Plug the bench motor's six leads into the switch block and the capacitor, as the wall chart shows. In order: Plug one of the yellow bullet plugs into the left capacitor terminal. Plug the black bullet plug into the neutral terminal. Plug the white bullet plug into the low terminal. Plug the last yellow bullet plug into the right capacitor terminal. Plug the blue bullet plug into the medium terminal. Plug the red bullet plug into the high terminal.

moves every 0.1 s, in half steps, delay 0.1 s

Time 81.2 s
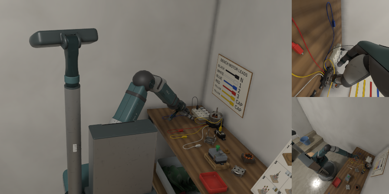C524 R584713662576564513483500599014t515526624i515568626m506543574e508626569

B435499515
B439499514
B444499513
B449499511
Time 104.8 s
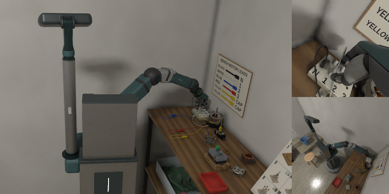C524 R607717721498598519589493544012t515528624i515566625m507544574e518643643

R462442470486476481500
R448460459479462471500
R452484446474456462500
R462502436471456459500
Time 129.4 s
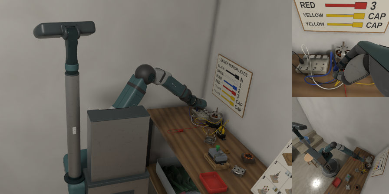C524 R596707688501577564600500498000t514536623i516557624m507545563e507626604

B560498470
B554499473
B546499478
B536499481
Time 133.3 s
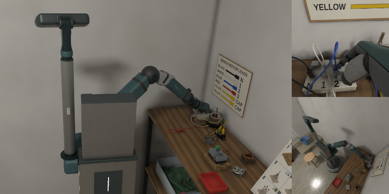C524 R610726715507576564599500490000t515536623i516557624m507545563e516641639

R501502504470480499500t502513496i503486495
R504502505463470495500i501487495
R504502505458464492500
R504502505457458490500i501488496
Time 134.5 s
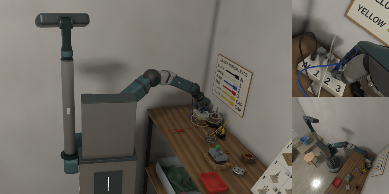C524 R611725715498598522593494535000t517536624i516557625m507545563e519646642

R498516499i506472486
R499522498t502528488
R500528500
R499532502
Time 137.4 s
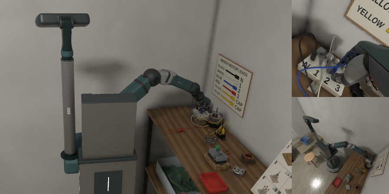C524 R611721714498598522593494536009t515529624i515564625m506543575e518644641

R485430484494492494500
R464440486489478485500
R447458489482464476500
R443478498476456470500
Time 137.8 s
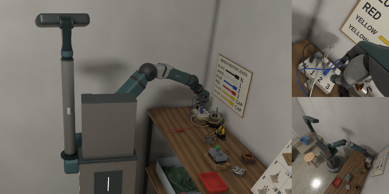C524 R604709711507599514585487550014t515526624i515567625m506543575e510634637

R452496508473452466500
R458506513472452464500
R458510515474454464500
R458510515474454462500
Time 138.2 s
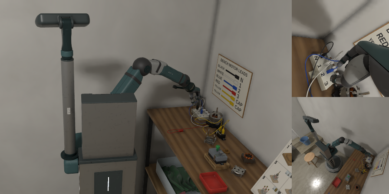C524 R595709712531595501558481579014t515526624i515567625m506543575e503629635

R458512515473454460500
R458510513473456460500
R457512511473458460500
R459512510473460460500
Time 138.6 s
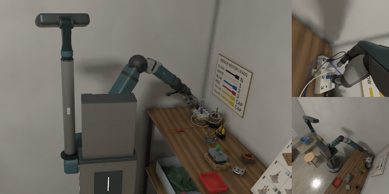C524 R587711715558581498523487597014t515526624i515567625m506543575e498626635

R464512511476464461500
R471508509482472470500
R479506506487480479500
R490504503493490490500
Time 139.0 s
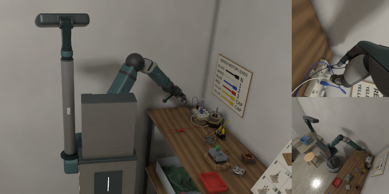C524 R582712717576565502499499600014t515526624i515567625m506543575e495624636

R496502501
hold
R500500500500500500500
B499500501
B494500503
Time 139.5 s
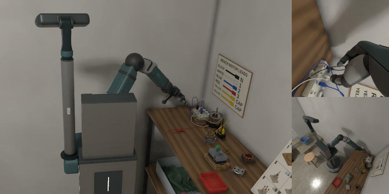C524 R581712717577564502498500600014t515526624i515567625m506543575e495624636

B484500507
B473500512
B462499518
B453499522
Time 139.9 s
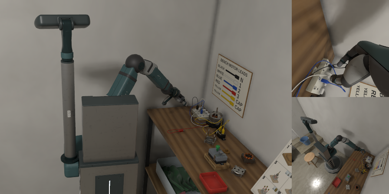C524 R580713710576564504495500600014t515526624i515567625m506543575e495624626

R498500501 B445499524
B439498526
B435498528
B434498527
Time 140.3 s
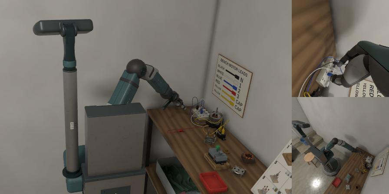C524 R575713694576564511486500599014t515526624i515567625m506543575e499624604

B434498527
B437498527
B441499524
B448499521
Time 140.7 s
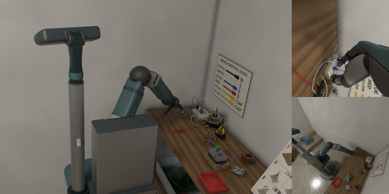C524 R574712676575564517479500598014t515526624i515567625m506543575e504624580

B455499519
B465499515
R500500500 B475499510
B487500505
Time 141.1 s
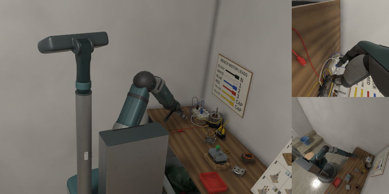C524 R573712665574564520474499597014t515526624i515567625m506543575e508624566

hold
R501502502
hold
hold
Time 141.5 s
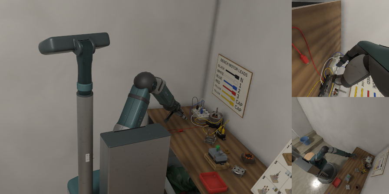C524 R573713665574564520474500597014t515526624i515567625m506543575e508624565

hold
hold
R495518497
R492536494498498499500
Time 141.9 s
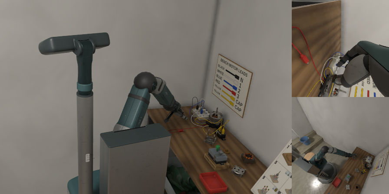C524 R573714665574564520474500596014t515526624i515567625m506543575e509625566

R487554491497496497500
R484564490497496497500
R485564492497496497500
R489556493497496497500
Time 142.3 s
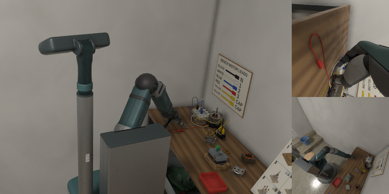C524 R570727663575563521471503596014t515526624i515567625m506543575e510628570

R492544494
R497532497
R500516500
hold
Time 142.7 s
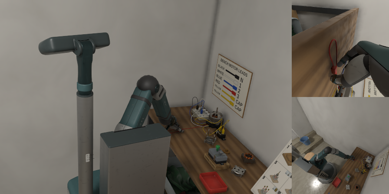C524 R569734662575563521470504595014t515526624i515567625m506543575e512631573

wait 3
R501502502t500502500i500498500
R501504502t501508498i501492498m500500498
R500506500t500502500i500498500m500500499
R500504500t501509498i501492498m500500498
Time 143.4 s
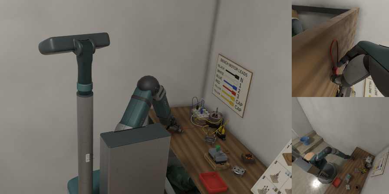C524 R569734662575563521470504595008t515530623i516563625m506543574e512631574

Rt500500501i500501501m500500501
Rt500502500i500497500m501500500
Rt501507498i501492497m500500498
Rt501516495i502484494m500500497
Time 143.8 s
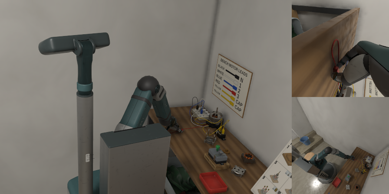C524 R569735662575563521470503595004t515532624i516560625m506543573e512632574

Rt502517494i503483493m500500497
Rt501509497i502491497m500500497
Rt500504499i500496499m500500497
Rm500500497
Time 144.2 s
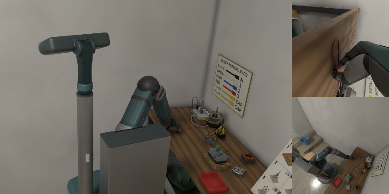C524 R569735662575563521470504595000t516535623i517557624m506543570e512632574

Ri500496499m500500497
Rt501506499i501495499m500500497
R502498499501502502500
R503482497502506508500m500500497
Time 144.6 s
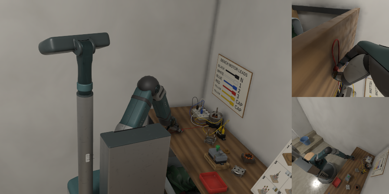C524 R569735662575563521470503595001t516535623i516558624m506544566e512631574

R509464495507512515500i501493498
R515450487512522526500
R524446482519532534500t500506498m500501499
R530456476522538539500
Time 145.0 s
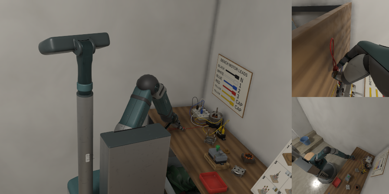C524 R571727660567572517483493598001t516535624i516558625m507544564e511627568

R535468471523540541500
R537476470523542541500
R539478469525544541500
R538480468525544541500
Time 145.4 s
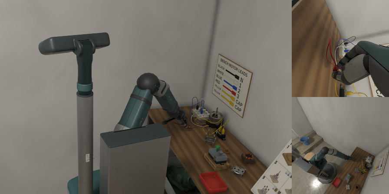C524 R578721654547587514518476595001t515535623i516558625m507545563e512624562

R538480468527544540500
R538480466527544540500
R538482466528544537500
R538482466528544537500
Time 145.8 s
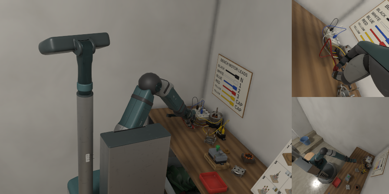C524 R585717647524595520556469577001t515535623i516558625m507545563e514622558

R537482464528544537500
R537482464529544535500
R537484464531544534500
R537484464531546534500
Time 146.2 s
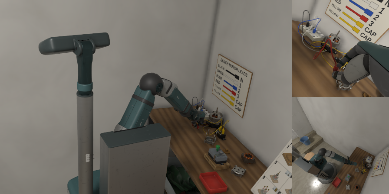C524 R592713641508593537584474547001t515535623i516558625m507545563e515621554

R535484462531544534500
R531484464531542532500
R529486466528540529500
R525490473522532523500
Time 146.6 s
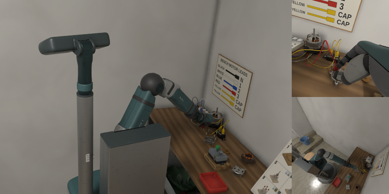C524 R598709634501583556599491512001t515535623i516558625m507545563e515620550

R519494482515522516500
R510496491509512508500
hold
hold
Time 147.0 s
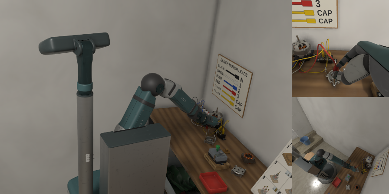C524 R601708631501577564600500498001t515535623i516558625m507545563e515620549

hold
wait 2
B505500498
B512500494
Rt502507498 B522500490
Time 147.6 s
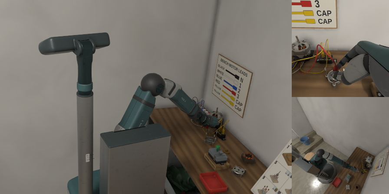C524 R601707632501577564600500498001t515535623i516558625m507545563e515620551

B530500486
B538499482
B545499478
R502500499 B552499477
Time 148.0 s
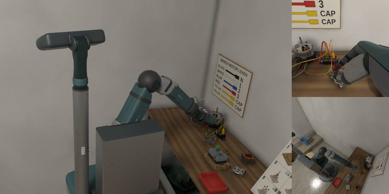C524 R601708639504577564600500493001t516535623i516558625m507545563e510620564

R500500500 B558499476
B563498473
B566498471
B568498471
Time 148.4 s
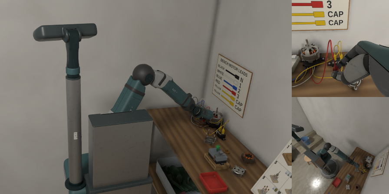C524 R600708654509577563599500485001t516535623i516558625m507545563e504620587

B570498470
B570498470
B569498471
B567498471
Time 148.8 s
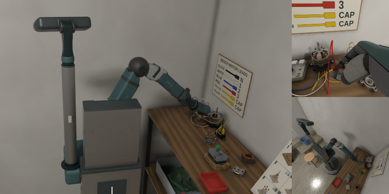C524 R600708671515577562597500476001t516535623i516558625m507545563e498620613

B563498472
Rt500507498 B559498475
B554499478
B548499481
